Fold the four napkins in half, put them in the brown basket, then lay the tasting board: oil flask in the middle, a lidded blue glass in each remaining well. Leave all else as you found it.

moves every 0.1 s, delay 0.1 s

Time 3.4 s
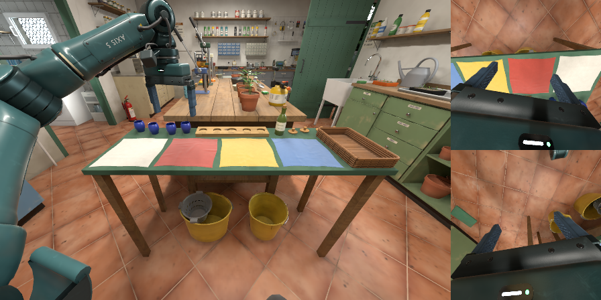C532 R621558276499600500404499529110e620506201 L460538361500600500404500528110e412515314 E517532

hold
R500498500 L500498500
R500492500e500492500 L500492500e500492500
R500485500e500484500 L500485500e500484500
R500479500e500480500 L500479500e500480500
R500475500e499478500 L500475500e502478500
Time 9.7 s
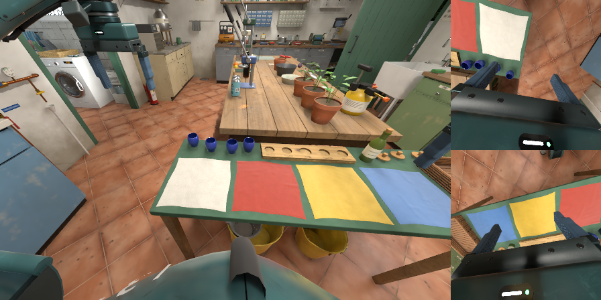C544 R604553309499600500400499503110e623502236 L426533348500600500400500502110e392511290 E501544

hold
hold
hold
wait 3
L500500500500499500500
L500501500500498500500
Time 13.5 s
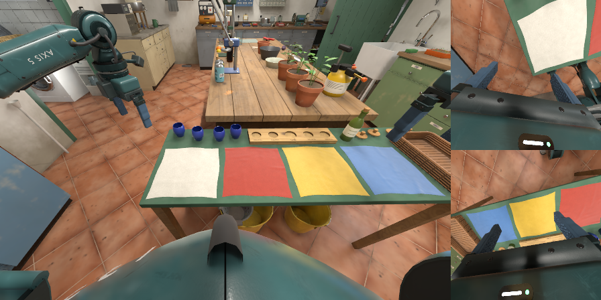C545 R602553311499600500400499501110e623502239 L428569350497600499593502464110e387530291 E500545

L503514499501466500500e498508499
L503514499501467500500e498508499
L502514498500468500500e498510499
L502513498500469499500
L503513498501470500500
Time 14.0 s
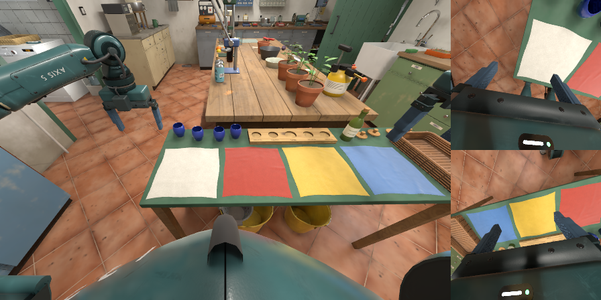C545 R602553311499600500400499501110e623502239 L430576349498600499598502520110e386535291 E500545

L503512498501470500500
L503511498500471500500
L503511497500472500500
L503511497501473500500
L502510498501475499500
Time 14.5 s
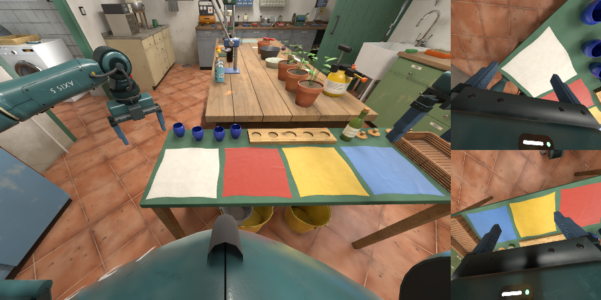C545 R602553311499600500400499501110e623502239 L431582348498600500573502569110e385538290 E500545

L502510498500477499500e498508499
L502509498500478500500e500508499
L502508498500479500500e499506499
Re501500500 L502507498500480499500e499505499
L501507497500482500500
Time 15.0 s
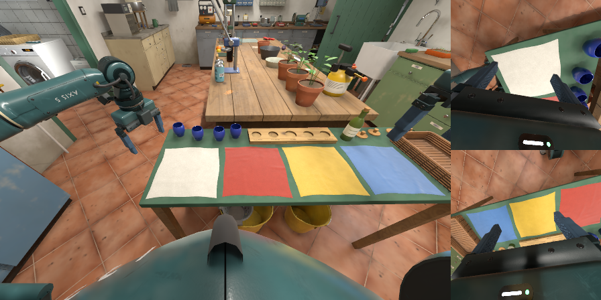C545 R602552311499600500400499501110e623501239 L432587346499600500537500593110e385541289 E500545

L502506498500484500500
L502506498500486499500
L501505499500487499500
L501504499500489500500
L501504499500491500500
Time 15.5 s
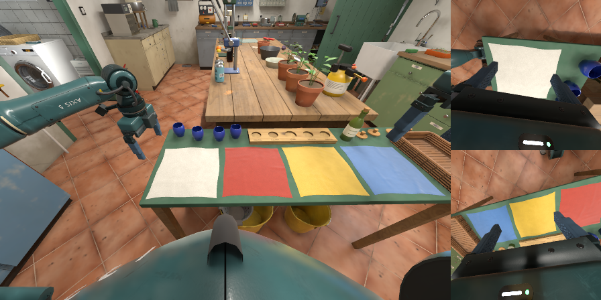C545 R602553311499600500400499501110e623502239 L433590345500600500509500600110e385543289 E500545

L501503499500493500500
L500502499500495500500
L500501499500497500500
hold
hold
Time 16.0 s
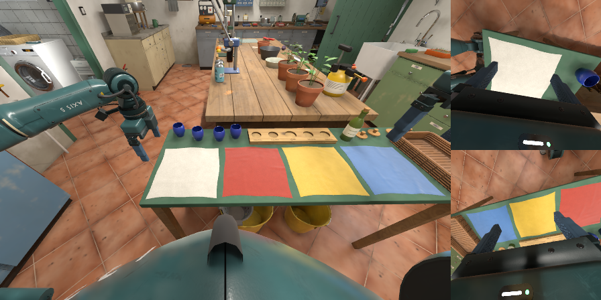C545 R602553311499600500400499501110e623502239 L434592345500600500499500600110e384543289 E500545

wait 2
R501502499500502501500
R503505497499504502500
R505508496499505503500
R505510495499506504500
R505513494498508505500e510521496
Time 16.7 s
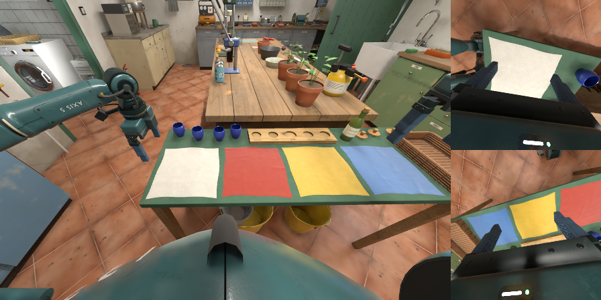C545 R604555310496600499400496507110e625506238 L434592345500600500499500600110e384543289 E500545

R504516493497509506500e511526496
R503520493497510507500e510527496
R500522493496510508500e510531497
R496525494495510509500e510537499 L500500500
R492528495494510509500e508539503
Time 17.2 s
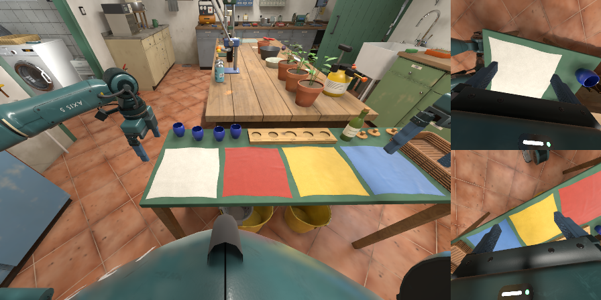C545 R605565306481598495405483525110e631523236 L434592345500600500499500600110e384543289 E500545

R487530497492510509500e506541506
R481531500491510510500
R475531504490511510500e501545515
R468530507489514510500e496543519
R461529513487516509500e492543526
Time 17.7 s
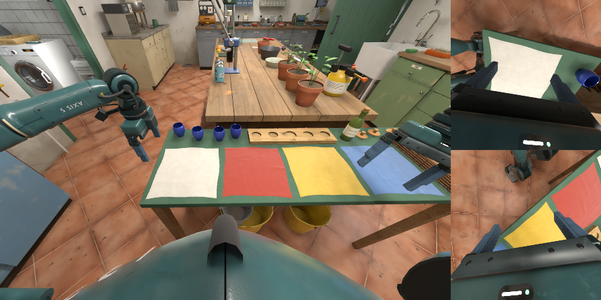C545 R594582307462591486417472548110e632547244 L434592345500600500499500600110e384543289 E500545

R456528515484516508500e487542532
R449524517482514506500e482538538
R443520516481513504500e478533540
R438515515482511501500e473528543
R436511512482508497500e469522545
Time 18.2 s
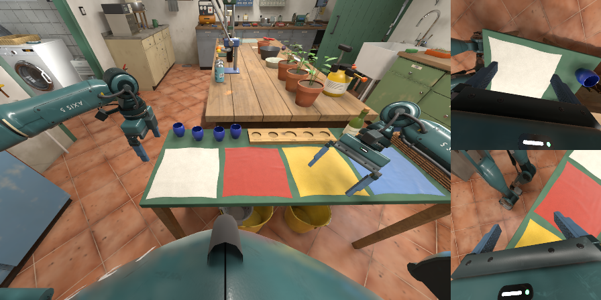C545 R567595315446578470436485576110e621567265 L434592345500600500499500600110e384543289 E500545

R435507509483506493500e466514546
R435504506485505490500e463508546
R437501505487505487500e460502544
R441500506491505485500e458495542
R445500511496507483500e457489539
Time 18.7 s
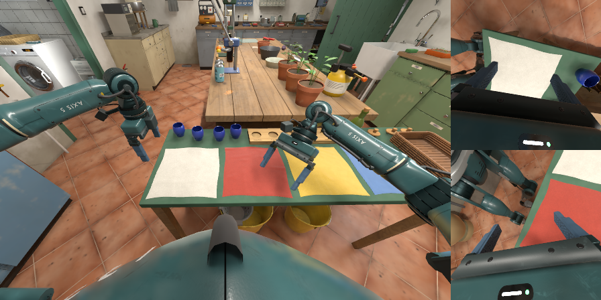C545 R531598320456576452445520581110e599570290 L434592345500600500499500600110e384543289 E500545

R450500517501509482500e458484535
R454499523506510482500e457480532
R459498525509511483500e459478526
R463497525511511484500e461476521
R468495524513511486500e464475517
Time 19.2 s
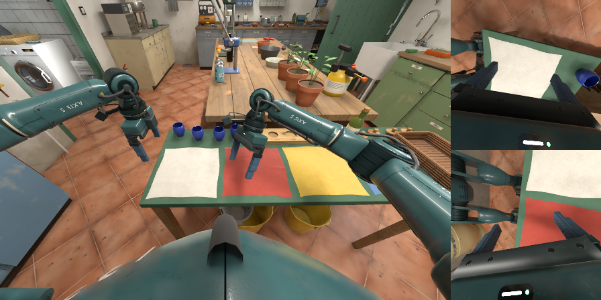C545 R506598330477590464470529591110e575559307 L434592345500600500499500600110e384543289 E500545

R471494522513510488500e467476513
R475493520513509489500e470478509
R479493518512508491500e474480506
R482492515511507493500e478481504
R485493513510506494500
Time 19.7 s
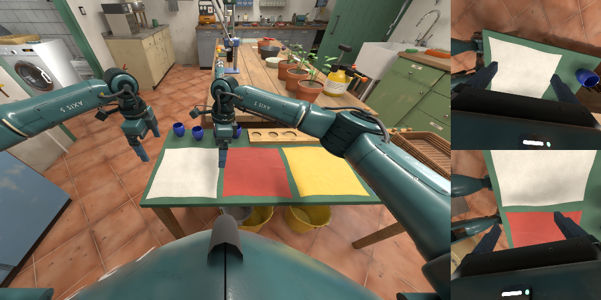C545 R491594342494599488491511599110e559547312 L434592345500600500499500600110e384543289 E500545

R489494510508505496500
R492495507506503497500
R496497504504502498500
R498499501
hold
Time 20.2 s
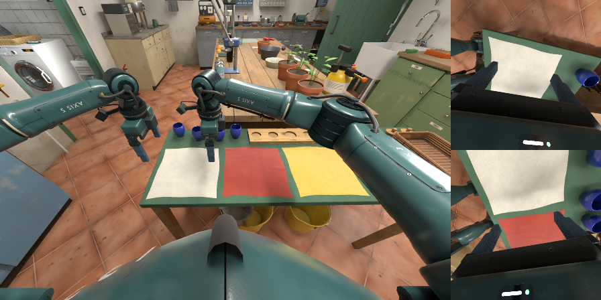C545 R487592346500600500499500600110e554544312 L434592345500600500499500600110e384543289 E500545

hold
R500503500500500500497 L500504500500500500497
R500507500500500500489 L500508500500500500489
R500514500 L500514500
R500519500500500500490 L500518500500500500490
R500521500 L500521500
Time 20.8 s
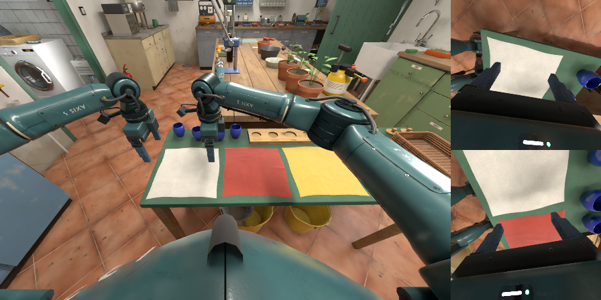C545 R487596346500600500499500600095e554547312 L434596345500600500499500600095e384545289 E500545

R500521500500499500490 L500522500500500500490
R500522499 L500522499
R500522499500500500491 L500522500500500500491
R500522500 L500522500
R501522500500500500491 L500522500500499500491
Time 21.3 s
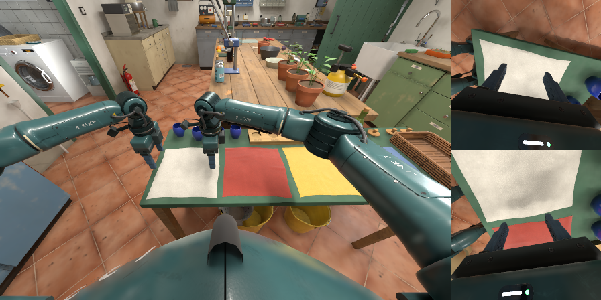C545 R487608346500600500498500600072e553552311 L434609345500600500499500600072e385550288 E500545

R500521499 L500521499
R500520499500500500497 L500519499500500500497
R500515500 L500515500
R500510500 L500510500
L500505500
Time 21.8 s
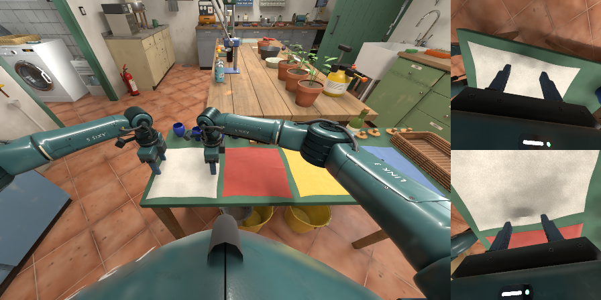C545 R487619345500600500499500600060e553557310 L433619344500600500499500600061e386554288 E500545

R500501500
R500500500
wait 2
R500501500 L500501500
R500503500 L500503500
R500504500 L500504500
R500503500 L500503500
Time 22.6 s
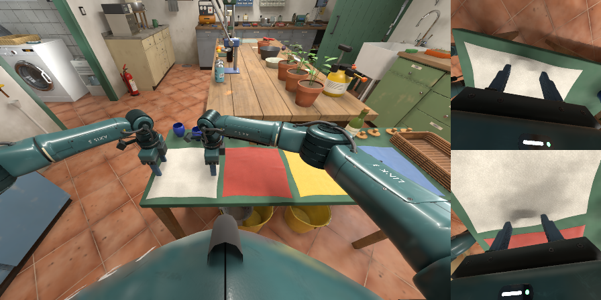C545 R487620345500600500499500600060e552558310 L433620345500600500499500600061e386554288 E500545

R500503500 L500503500
R500503500 L500503500
R500503500 L500503500
R500503500 L500503500
R500504500 L500504500
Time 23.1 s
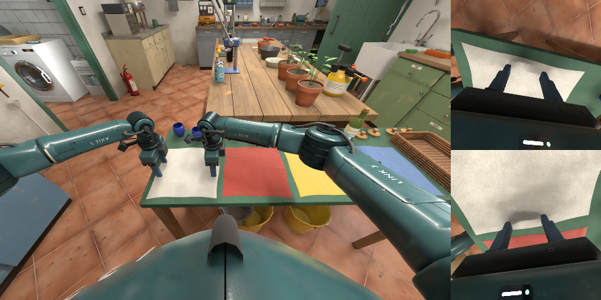C545 R487622346500600500499500600060e552558310 L433622345500600500499500600061e386555288 E500545

R500504500 L500504500
R500503500 L500503500
R500503500 L500503500
R500503500 L500503500
R500504500 L500503500
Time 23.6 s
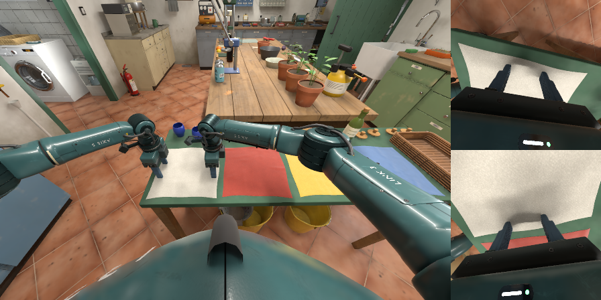C545 R487623346500600500499500600060e552559310 L433624345500600500499500600061e386556288 E500545

L500504500
L500504500
L500505500
R500503500
L499504500
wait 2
R500503500500500500492 L500504500500500500491
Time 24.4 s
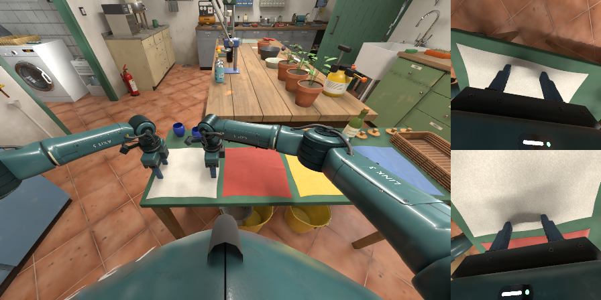C545 R487623346500600500498500600060e552559310 L433624345500600500499500600061e386556288 E500545

hold
R500504501500500500490 L499504500500500499496
L499503501500500499503
R501503500500500500504 L499503501500500500495
R501503500
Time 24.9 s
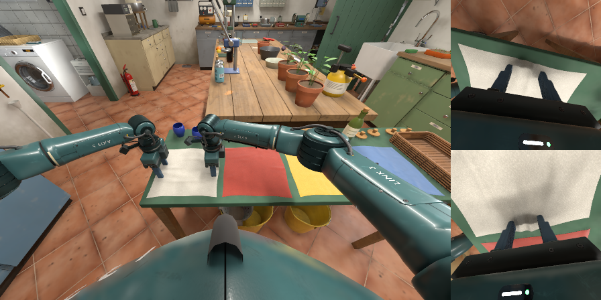C545 R487623346500600500498500600050e552559310 L433624345500600500499500600052e386556288 E500545

L500504500
R500504500
R500504500500500500492 L499503500500500500494
hold
L500504500
